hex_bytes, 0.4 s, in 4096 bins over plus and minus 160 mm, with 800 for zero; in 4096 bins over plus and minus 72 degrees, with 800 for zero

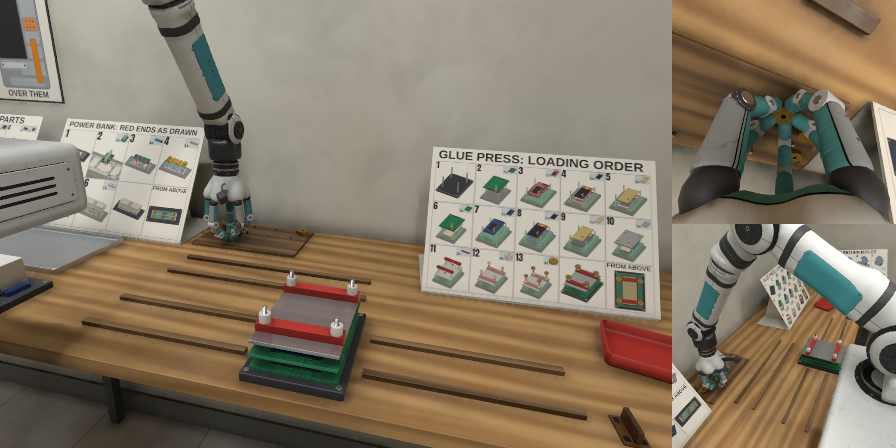R -248 337 887, 0 100 0, -71 0 70, 20, tips 0 -18 144, 16 -6 144, 9 14 144, -10 15 144, -17 -5 144. Base. Camera 361, 1 32 95, 100 -4 0

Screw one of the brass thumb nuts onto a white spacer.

804802741800800800F7E8007E68178267FF83281D81C82D7E88108277F07ED823800800800
